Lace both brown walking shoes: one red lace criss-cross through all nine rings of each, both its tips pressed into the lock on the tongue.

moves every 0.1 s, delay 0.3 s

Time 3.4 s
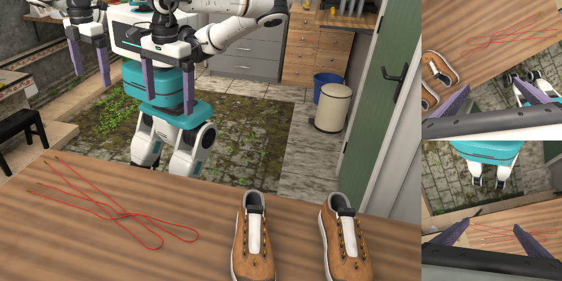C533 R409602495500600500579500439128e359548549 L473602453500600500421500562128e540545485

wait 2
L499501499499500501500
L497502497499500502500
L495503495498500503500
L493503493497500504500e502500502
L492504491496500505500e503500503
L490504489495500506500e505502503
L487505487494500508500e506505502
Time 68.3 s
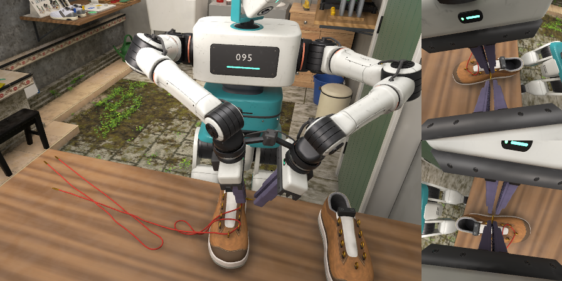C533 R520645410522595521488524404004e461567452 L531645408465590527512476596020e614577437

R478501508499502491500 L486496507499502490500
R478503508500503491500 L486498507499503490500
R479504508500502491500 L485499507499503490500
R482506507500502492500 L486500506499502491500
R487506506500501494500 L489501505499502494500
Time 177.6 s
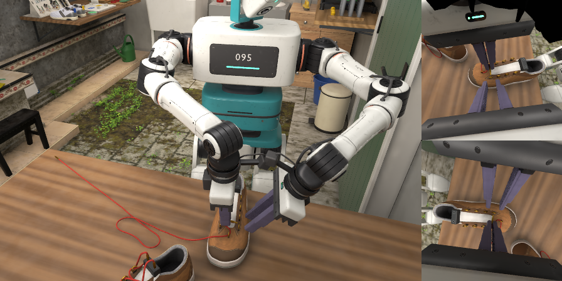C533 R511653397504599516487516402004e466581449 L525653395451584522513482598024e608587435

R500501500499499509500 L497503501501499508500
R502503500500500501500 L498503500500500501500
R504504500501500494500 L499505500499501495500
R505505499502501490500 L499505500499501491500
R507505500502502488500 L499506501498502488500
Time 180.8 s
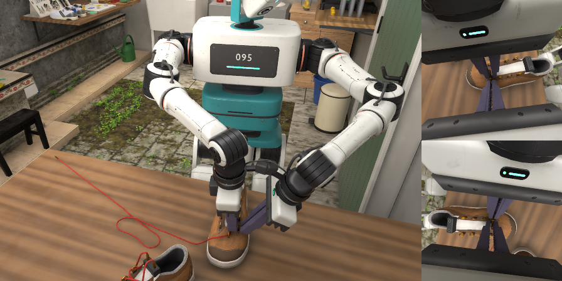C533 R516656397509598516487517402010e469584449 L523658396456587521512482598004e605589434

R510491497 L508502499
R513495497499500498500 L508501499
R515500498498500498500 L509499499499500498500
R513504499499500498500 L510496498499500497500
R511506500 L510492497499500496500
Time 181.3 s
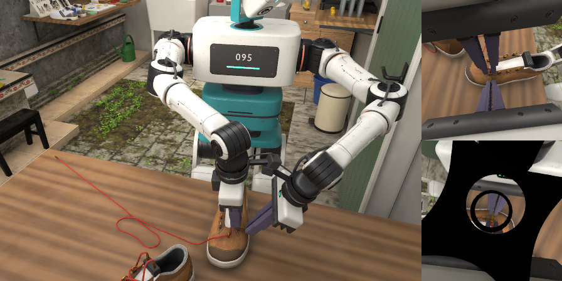C533 R518652396510598516487517402010e472582449 L526659396455587521512482598004e607589435

R507507500 L507493497499501496500
R503507500 L503496498
R501506500
R501504500
R501503501
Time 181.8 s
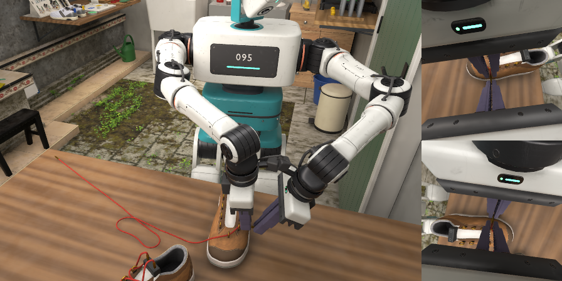C533 R524654395513598515487517402010e476583449 L531656395460590520512484598004e609586435

hold
R499500500
hold
R500500500500500500491
R500500500
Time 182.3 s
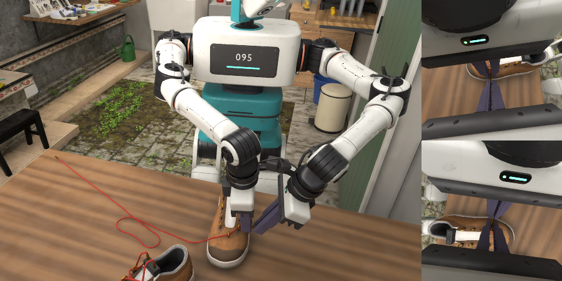C533 R524656396513598515487516402010e476584449 L531656394461590520512484598004e608586435

hold
hold
hold
hold
hold
hold
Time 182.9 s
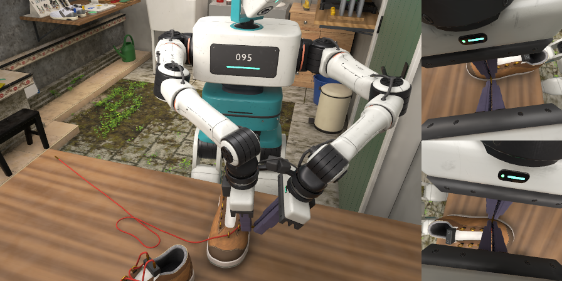C533 R524656395513598515487516402004e476584449 L531656395461590520512483598004e608586435

L500500500500499500510
L500500500500499500506
hold
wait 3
R500498500 L501497500
R500495500 L503491500e501492500
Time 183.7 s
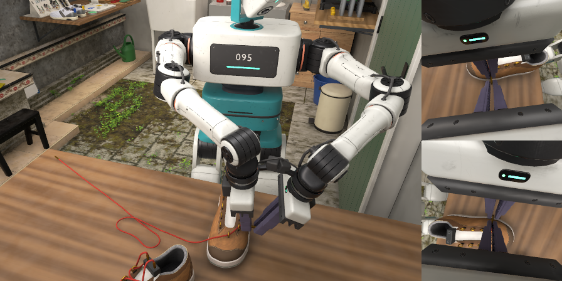C533 R524656396513598515487516402004e476584449 L531656395460590520512484598010e609586435

R499492500 L502485504499501500519
R497490501500500499500 L498480511497501501500
R495490502500500497500 L492480520495500501500
R492492503500501496500e476491501 L485481529494500501500
R489494505501501495500 L481483534493500501500
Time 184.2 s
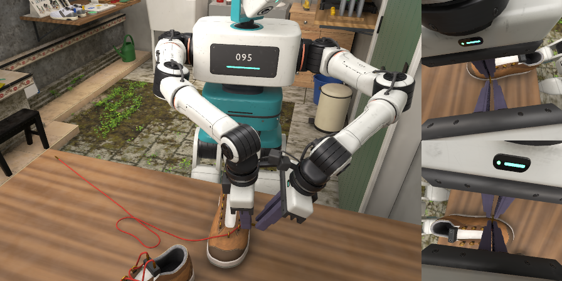C533 R524653396513598515487516402004e476583449 L531652396461590519512485598010e610583436

R486496506501501493500 L480484535493500501500
R485498507501501493500 L482489533495501501500
R485498507501501493500 L485497530497501501500
R486498506501501493500 L489505524498501501500
R485497506501502493500 L493512516
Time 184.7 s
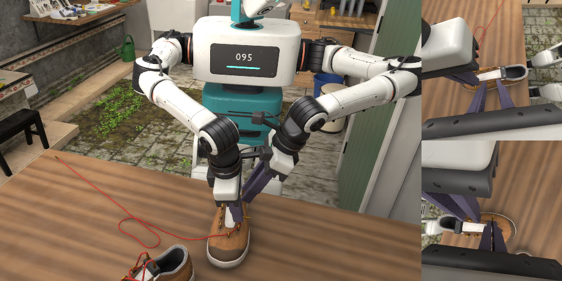C533 R518650398522596515487518402004e462580450 L523642412459591507512498599029e618574439

R485496506501502493500 L495514509
R485495505501501493500 L497511504
R485493505501501493500 L499506501500500500471
R485492504501501492500
R484491504501501492500
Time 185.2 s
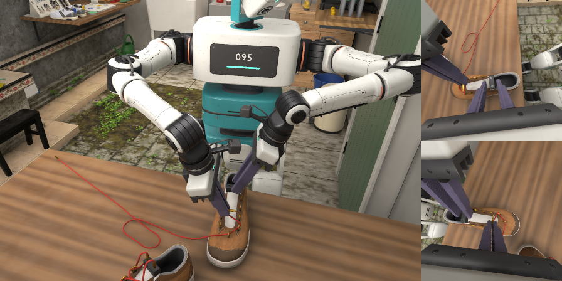C533 R510648401535593515487521403004e446581453 L518646422458591505513500599029e617573439

R483491504501501493500
R483488505500501493500
R482486506500500494500
R479482507500500495500
R477478508500500497500
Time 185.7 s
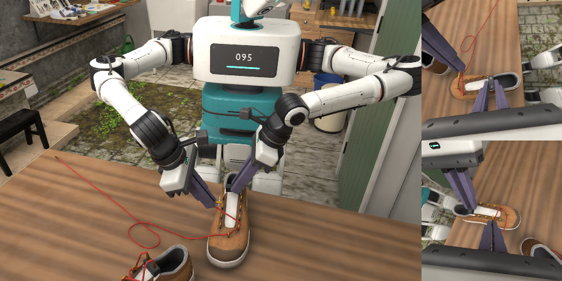C533 R501643403548587515488523403004e433583458 L518648422458591505513501599016e617574439

R475475509499500498500
R474473509499500499500
R473473510499500499500
R473473509498500499500
R473473510
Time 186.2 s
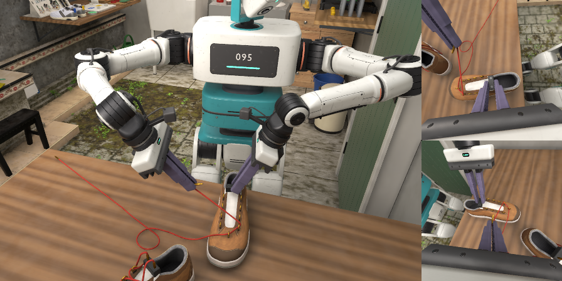C533 R489632408554583513489522403004e421581465 L518648422458591505513500599016e617574439

R472472510499499499500e487488516
R473473510499499499500
R473473509499500499500
R473473509498500499500
R473473510
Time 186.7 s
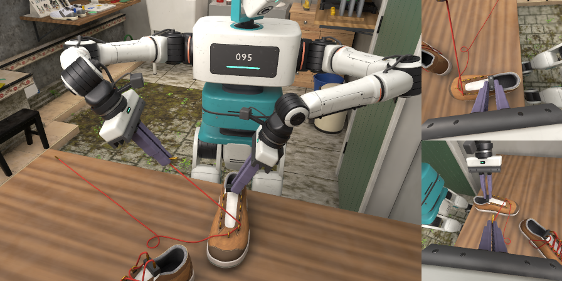C533 R474617413555583511490519402004e412576474 L518648422458591505513500599016e617574439

R473473510499500500500
R473472509499499499500
R473472509498499499500
R473473510
R473473510499500500500
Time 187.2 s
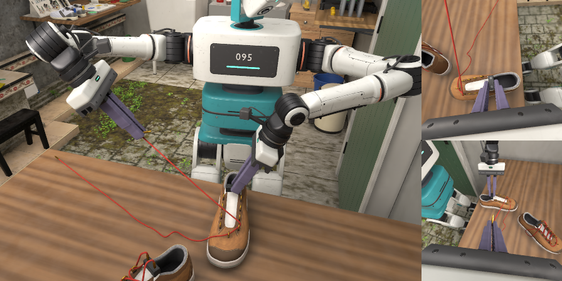C533 R459602418557582508490516402004e407572482 L518647422458591505513500599016e617574439

R474473509498500499500
R474474509
R475475509499500499500e502481508
R478477508e505470512
R481481507499500500500e507466512
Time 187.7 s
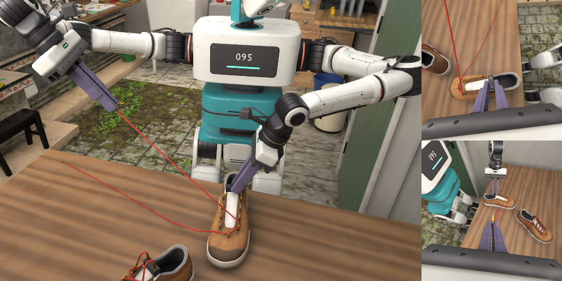C533 R444587423558581505491513401004e405567486 L518648422458591505513500599016e617574439

R483483506e510468511
R485486505499500500500e511471508
R488489504e512475506
R492493502499500500500e510483503 L500500500500500500512
R496497501e505492502
